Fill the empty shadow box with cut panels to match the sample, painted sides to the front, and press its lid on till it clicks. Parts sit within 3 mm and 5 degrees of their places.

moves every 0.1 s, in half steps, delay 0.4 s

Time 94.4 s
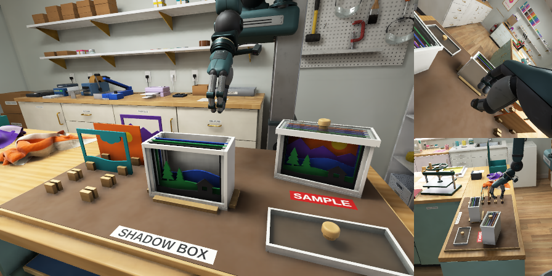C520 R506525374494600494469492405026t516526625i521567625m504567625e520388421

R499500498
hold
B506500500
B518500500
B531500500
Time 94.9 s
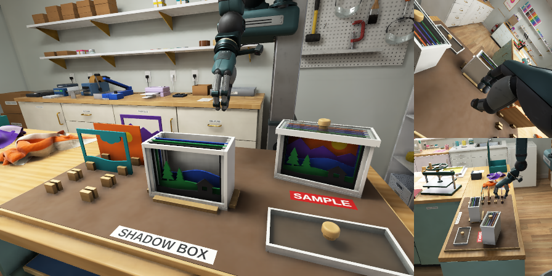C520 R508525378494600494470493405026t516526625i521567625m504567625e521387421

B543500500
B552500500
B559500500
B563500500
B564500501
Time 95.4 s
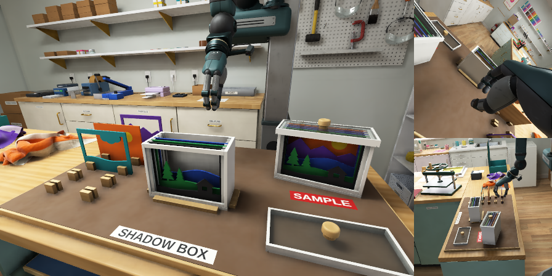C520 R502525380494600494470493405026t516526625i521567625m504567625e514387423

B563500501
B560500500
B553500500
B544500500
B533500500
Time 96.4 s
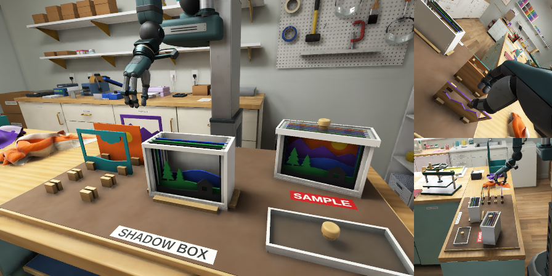C520 R445525398494600494470493405026t516526625i521567625m504567625e459387441

hold
R498522501t500506500i500496500m500496500
R500542500
R501546502499502498500i500496500m500496500
R498538501t499505500i500496500m500495500
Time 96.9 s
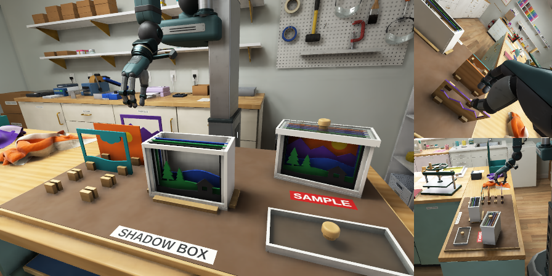C520 R445525398494600494470493405026t516526625i521567625m504567625e457387442

R499522503t499505500i500496500
Rt500505500i500496500m500495500
Rt500505500i500496500m500495500
Rt500505500i500496500m500495500
Rt500505500i500495500m500495500
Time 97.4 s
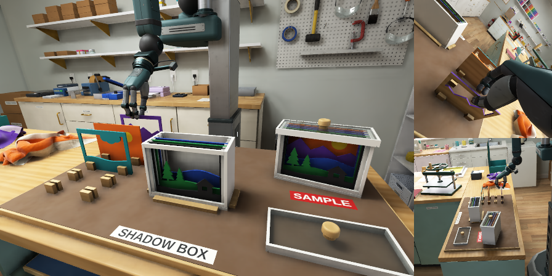C520 R444534398495600494469493405015t515533625i521562625m504562625e456395438

Rt500505500i500495500m500495500
Rt500501499i500495500m500500499
R500498500t500504498i500499499m500499499
R500486500t501509497i500497499m500497499
R500468500t501513496i499495498m500496499
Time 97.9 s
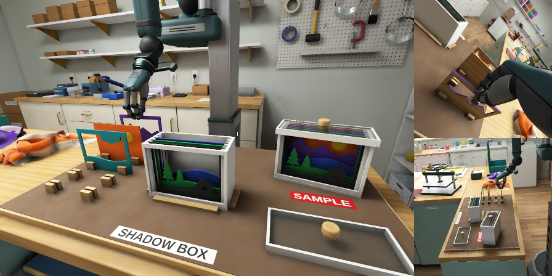C520 R444534398495600494469493405001t515539625i521555625m504555626e455396437

R500446500i499494497m500495498
R500426494t501512496i499493497
R500416479
R502412466499498498500
R502414453
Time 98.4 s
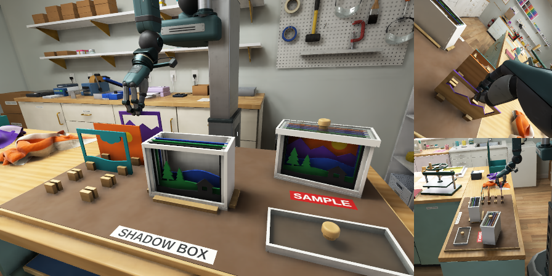C520 R444530398495600494469493405000t515541625i521554626m504555626e456393439

R502422441499498498500
R503446423499498498500
R502470409499498496500
R504490402499498496500
R504496400499496498500
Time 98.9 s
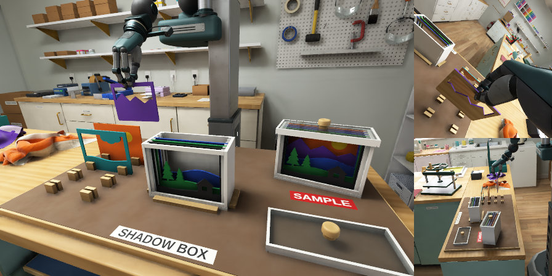C520 R444507390496600493470492405000t515541625i521555625m504554626e461376449

R504500408499498498500
R505500417497498497500
R503500436
R502498453
R501498477
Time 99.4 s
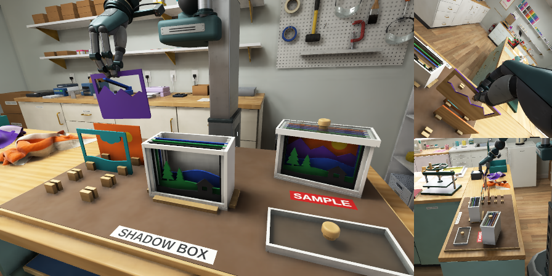C520 R445502367498600494472493404000t515541625i521555625m504554626e464378446

hold
hold
hold
B499500500
B492500500
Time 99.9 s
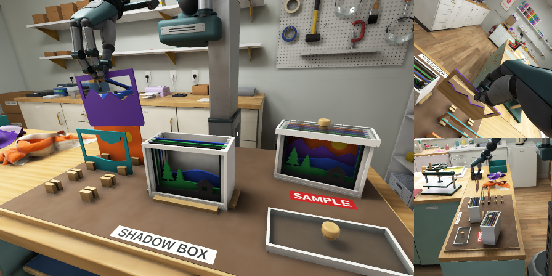C520 R446502352500600493472493404000t515541625i521555625m504554626e465385441

R502500499 B478500500
B463500500
B451500500
B444500500
B442500500
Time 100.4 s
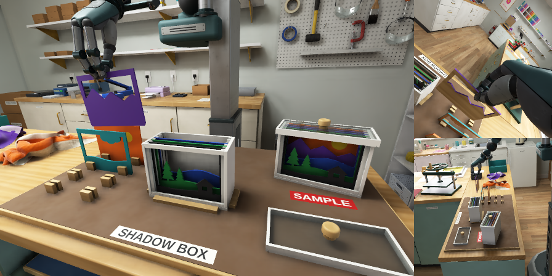C520 R447502352500600492472493404000t515541625i521555625m504554626e466385440

B444500500
B450500500
Rt500511496 B461500499
B476500500
B490500500
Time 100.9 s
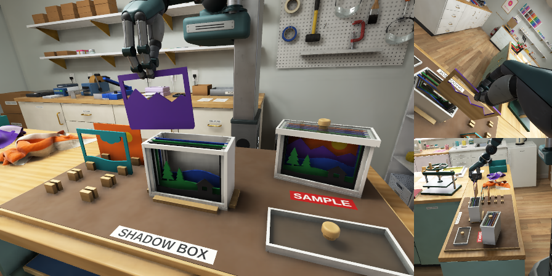C520 R474502343500600492472492404000t515541625i521555625m504554626e490385433

hold
hold
hold
hold
hold
